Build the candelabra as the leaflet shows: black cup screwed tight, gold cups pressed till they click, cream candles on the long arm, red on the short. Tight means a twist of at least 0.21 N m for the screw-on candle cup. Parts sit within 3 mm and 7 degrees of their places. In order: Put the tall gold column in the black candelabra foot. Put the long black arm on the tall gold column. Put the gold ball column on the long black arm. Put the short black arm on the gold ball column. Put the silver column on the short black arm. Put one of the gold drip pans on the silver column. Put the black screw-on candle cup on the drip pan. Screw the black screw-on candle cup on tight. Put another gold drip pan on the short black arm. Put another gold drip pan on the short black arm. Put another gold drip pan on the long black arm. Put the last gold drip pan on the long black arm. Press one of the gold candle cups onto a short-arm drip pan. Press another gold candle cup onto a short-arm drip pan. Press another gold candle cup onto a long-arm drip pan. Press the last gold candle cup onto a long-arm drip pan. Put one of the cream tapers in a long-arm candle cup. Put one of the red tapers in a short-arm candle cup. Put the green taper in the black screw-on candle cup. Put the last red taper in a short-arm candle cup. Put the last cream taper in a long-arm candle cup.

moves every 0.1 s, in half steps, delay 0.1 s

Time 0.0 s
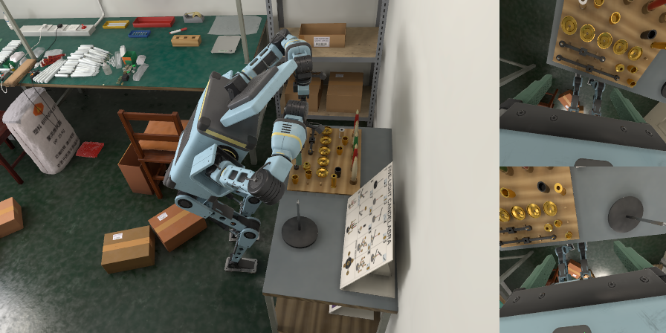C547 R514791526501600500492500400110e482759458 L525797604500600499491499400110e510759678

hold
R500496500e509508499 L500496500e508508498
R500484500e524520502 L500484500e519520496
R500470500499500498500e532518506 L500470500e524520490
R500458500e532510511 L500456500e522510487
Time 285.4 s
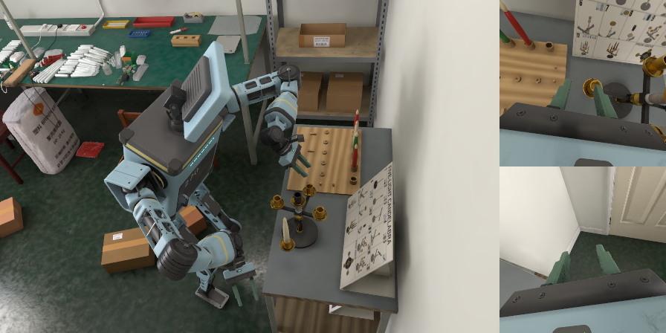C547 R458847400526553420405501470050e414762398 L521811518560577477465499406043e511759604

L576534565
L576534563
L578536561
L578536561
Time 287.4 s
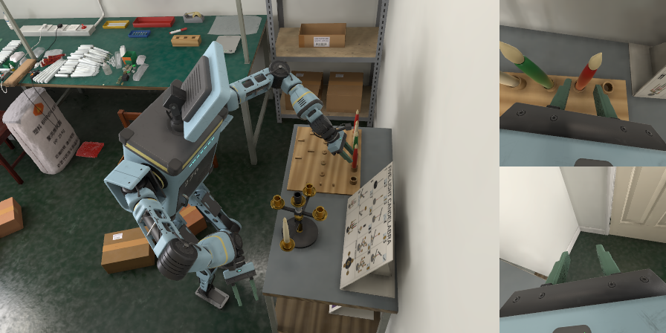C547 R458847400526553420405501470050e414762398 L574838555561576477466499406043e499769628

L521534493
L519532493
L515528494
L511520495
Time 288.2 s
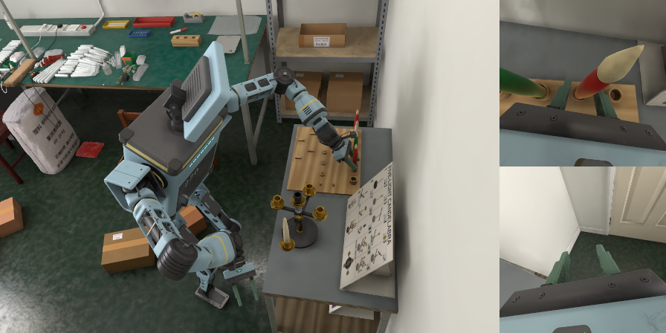C547 R458847400526553420405501470050e414762398 L580847553561576477466499406043e503773621

hold
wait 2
L500500500500500500471
hold
hold
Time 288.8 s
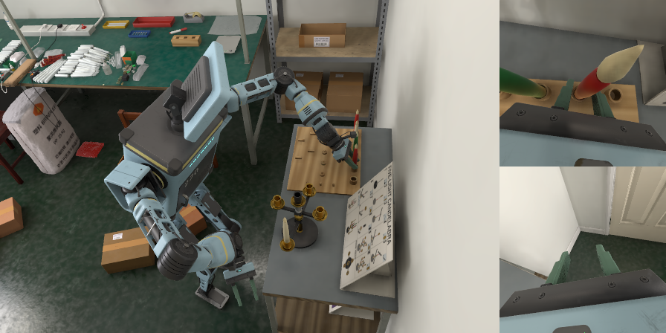C547 R458847400526553420405501470050e414762398 L580847553561576477466499406027e503773621

hold
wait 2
L500494500500500500493
L500482500500500500504
L500466500
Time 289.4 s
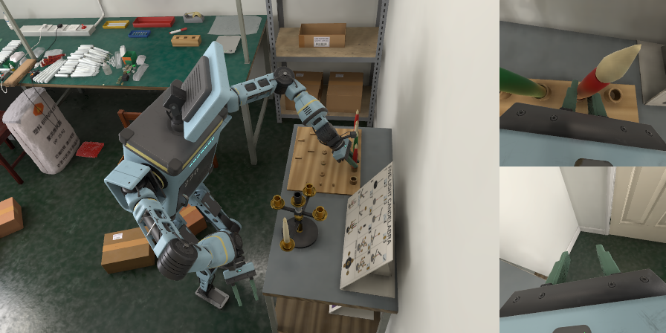C547 R458847400526553420405501470050e414762398 L580847553561576477466499406019e503772621

L500454500
L500450498e497476508
L499452496
L493446489
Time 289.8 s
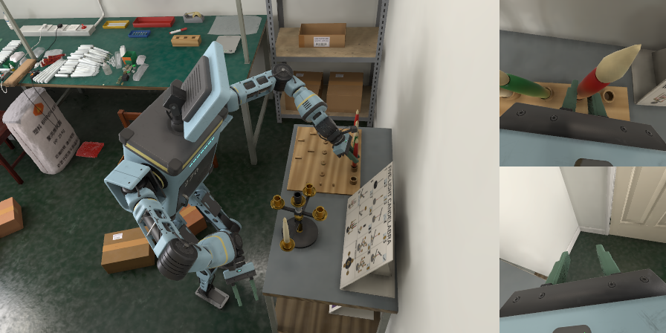C547 R458847400526553420405501470050e414762398 L579838553561576477466499406019e502769623

L487436478
L479428461
L470430441
L461438428
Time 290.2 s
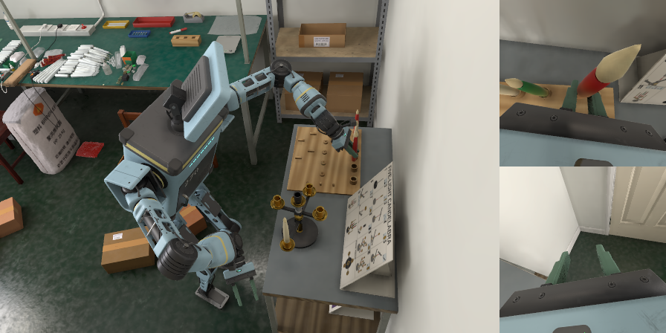C547 R458847400526553420405501470050e414762398 L577825549561576477466499406019e502765624

L459446420e521478463
L457456417e525474451
L453462415
L451468415
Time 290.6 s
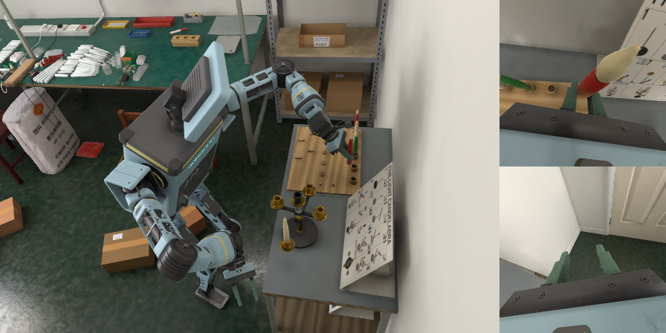C547 R458847400526553420405501470050e414762398 L568813532561576477466499406019e506760616

L451472413
L451472413
L451472413500502500500
L451472413e515476421
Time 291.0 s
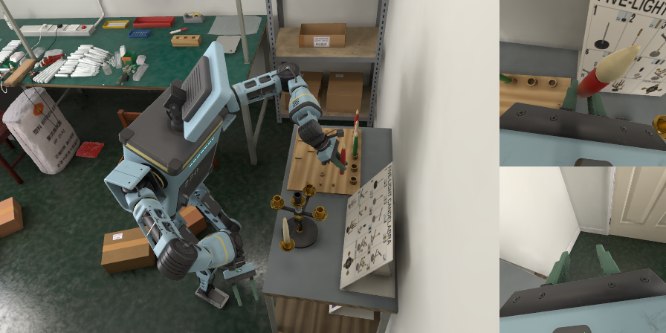C547 R458847400526553420405501470050e414762398 L557806514561576477466499406019e511757602

L451472413e511474419
L451472413e507480416
L451474413e502482411
L450472410e496480409
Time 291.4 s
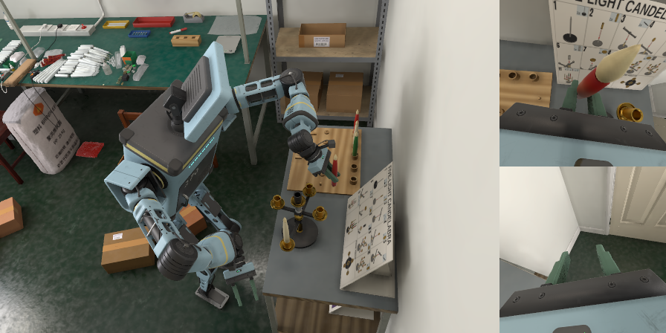C547 R458847400526554420405501470050e414762398 L546800495560576477465499406019e514752584

L450474410e492484410
L453482417e488488414
L460482426
L469488445
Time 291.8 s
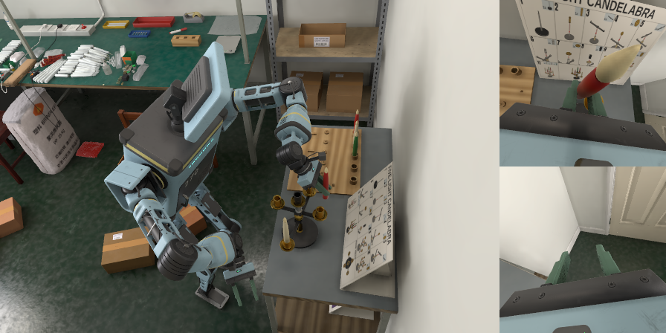C547 R458847400526554420405501470050e414762398 L537796478560576477465499406019e512748565

L479500465
L491508481
L497516494
L500516500
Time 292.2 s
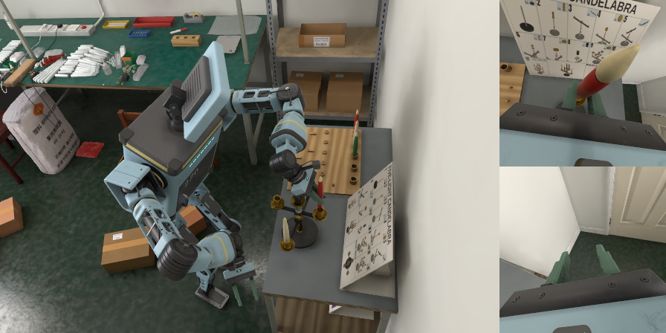C547 R458847400526553420405501470050e414762398 L530794467560576477465499406019e510748556

hold
L500502500
hold
hold
hold
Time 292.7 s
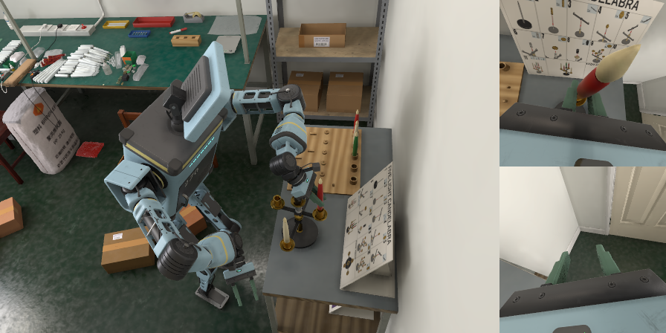C547 R458847400526553420405501470050e414762398 L530797467560576477465499406019e510749555

hold
L498504500502500502500
L498508500
L500510500500500500500
L500512502
L500512502
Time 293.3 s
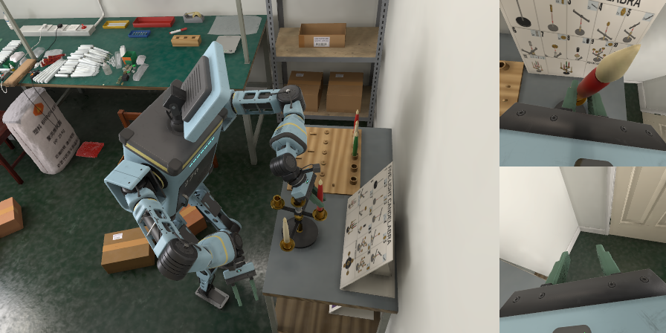C547 R458847400526553420405501470050e414762398 L530798467560577477465500406019e510750555

L500512500
L500512500
L500512500
L500510500
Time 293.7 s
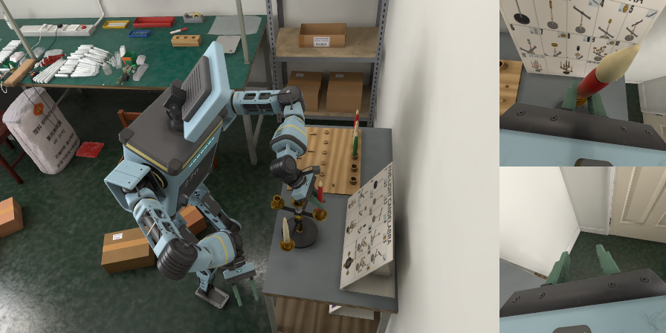C547 R458847400526553420405501470050e414762398 L530801467560577477465499406019e510751555

L500510500
L500510500
L500510500
L500512500
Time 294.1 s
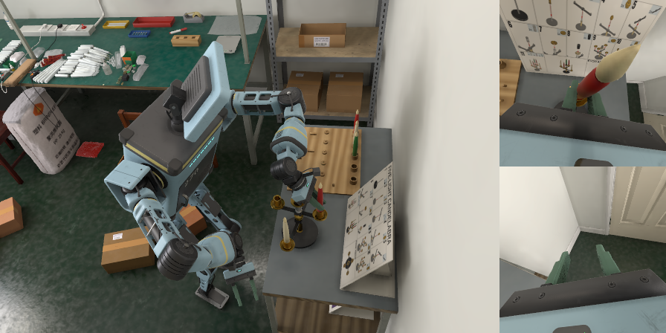C547 R458847400526553420405501470050e414762398 L530803467560577477465499406019e511752555

L500512500
L500508500
hold
hold
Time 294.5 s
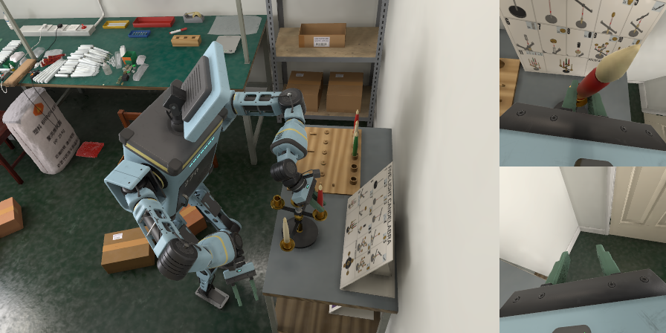C547 R458847400526553420405501470050e414762398 L530805467560577477465499406019e511753555

hold
hold
hold
hold
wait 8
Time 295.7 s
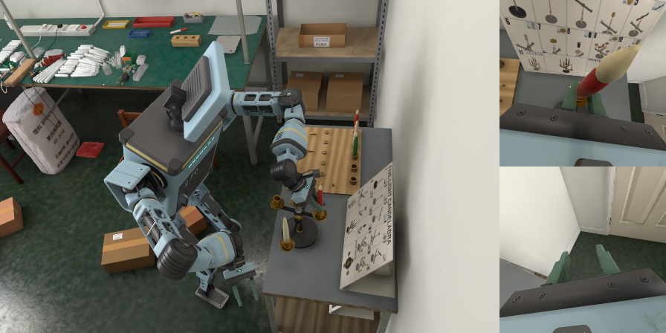C547 R458847400526553420405501470050e414762398 L530805467560577477465500406019e511753555

hold
hold
hold
hold
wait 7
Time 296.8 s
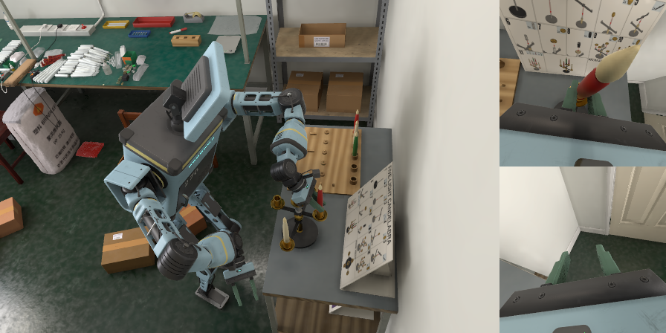C547 R458847400526553420405501470050e414762398 L530805467560577477465500406019e511753555

L500500500
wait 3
L500500500500500500517
hold
hold
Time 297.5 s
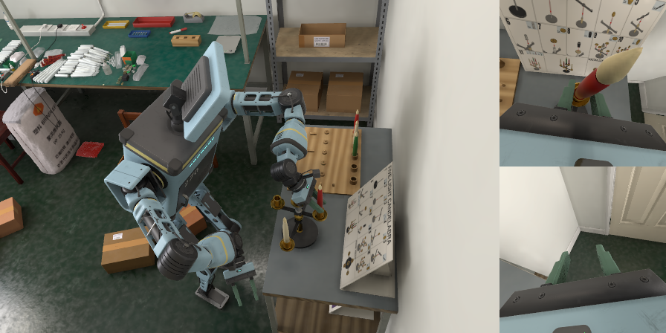C547 R458847400526553420405501470050e414762398 L530805467560577477465500406028e511753555

hold
hold
L492494503
L481488507
L468478512
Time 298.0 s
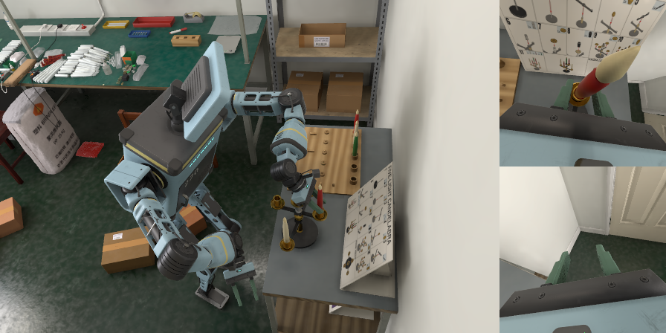C547 R458847400526553420405501470050e414762398 L530805467560577477465500406036e511753555

R500500500 L464470515
L465466517
L471466520
L488470529
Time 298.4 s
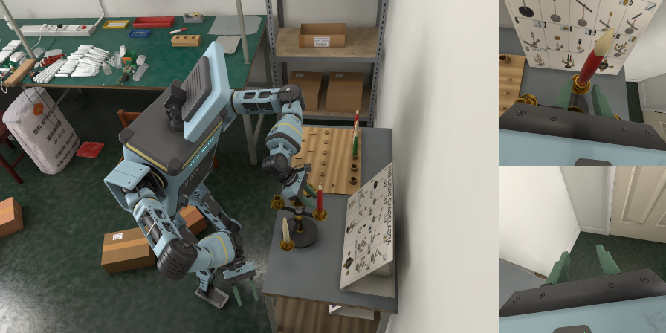C547 R458847399526553420405501470050e414762398 L522799470560577477465500406036e511749557

L502476541500500500507
L520488561
L531498581
L538510592
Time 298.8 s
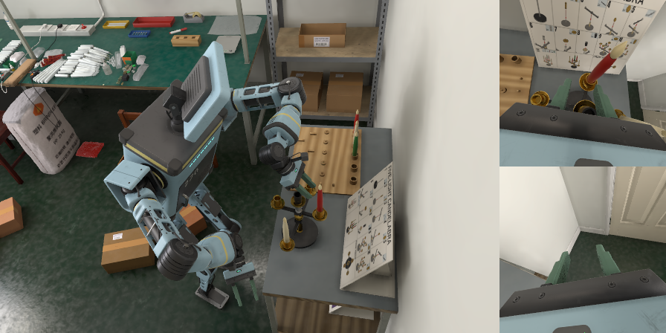C547 R458847399526553420405501470050e414762398 L522794479560576477465499406043e512746566

L539516596
L541522598
L541526598
L541528597e482518601
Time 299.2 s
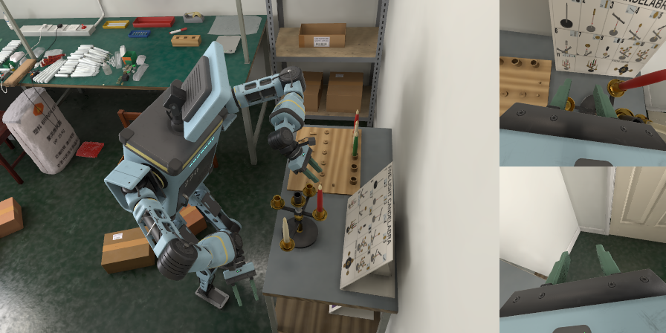C547 R458847399526553420405501470050e414762398 L531797500560576477465499406043e513750588

L542526595
L544526595500498500500
L544530595
L546532595
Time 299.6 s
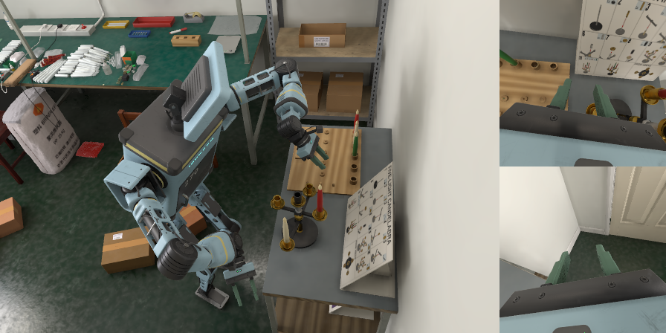C547 R458847400526553420405501470050e414762398 L539802518560576477465499406043e508755610

L544532593
L546532591
L548534589
L550536590
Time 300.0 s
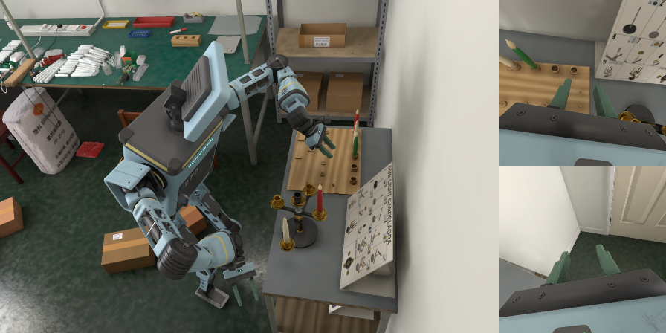C547 R458847400526553420405501470050e414762398 L550809541560576477465499406043e499761628

L549540587
L551542584
L553548582
L554554574
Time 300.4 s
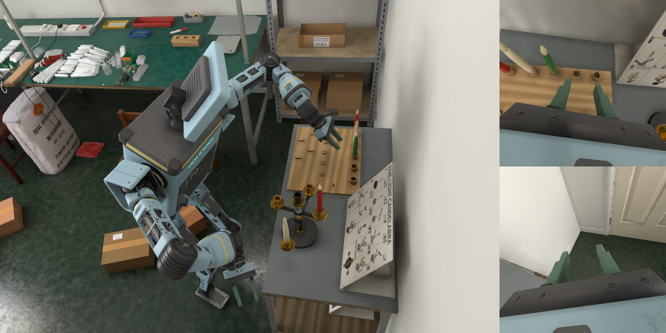C547 R458847400526553420405501470050e414762398 L561818560560576477465499406043e490765638

L554558562
L549556543e509500493
L539552526
L529538510
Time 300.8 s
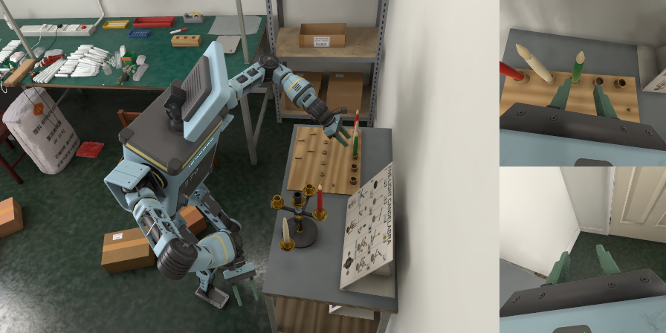C547 R458847400526553420405501470050e414762398 L573830573560576477465499406043e489766640

L518530502
L508516497
L502506498
hold
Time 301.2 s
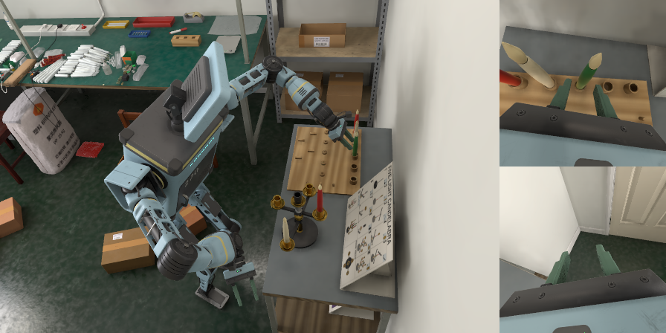C547 R458847399526553420405501470050e414762398 L577836574560576477466499406043e492767636

hold
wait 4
L502506498
L508516497
L515528494
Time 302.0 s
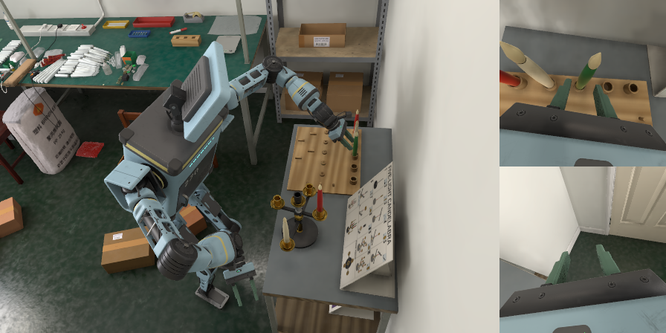C547 R458847400526553420405501470050e414762398 L577837574561576477466499406043e492767636

L521534493500498498500
L519532493
L515528494
L511522495
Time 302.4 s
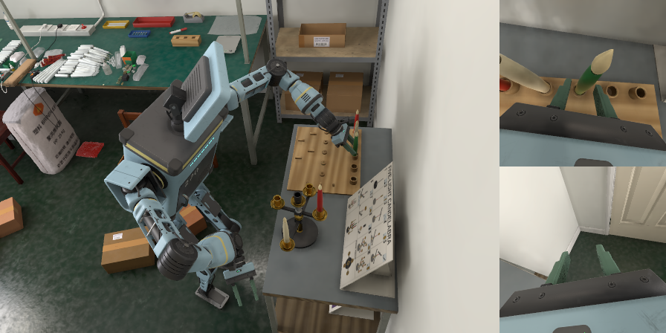C547 R458847400526554420405501470050e414762398 L581844573561576478466499406043e496769632

L508516497
hold
L502502500
hold
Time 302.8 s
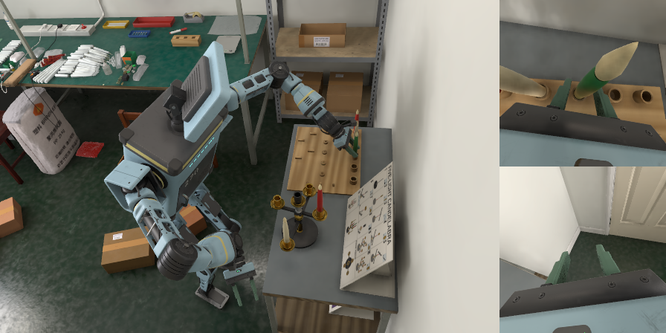C547 R458847400526553420405501470050e414762398 L583847572561576477466499406043e498770629

hold
L500500500500500500471
hold
hold
hold
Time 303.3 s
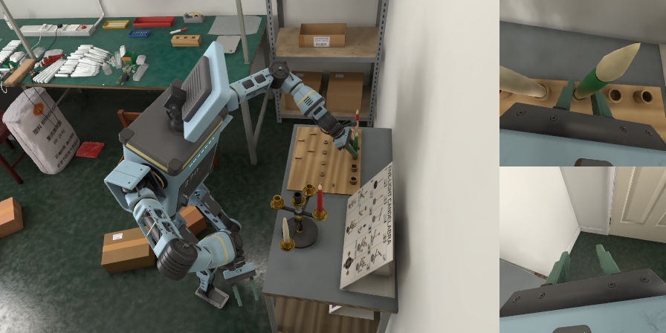C547 R458847400526553420405501470050e414762398 L583847572561576478467499406024e498770629

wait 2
L500498500500500500493
L500488500500500500504
L500474500
L500460500
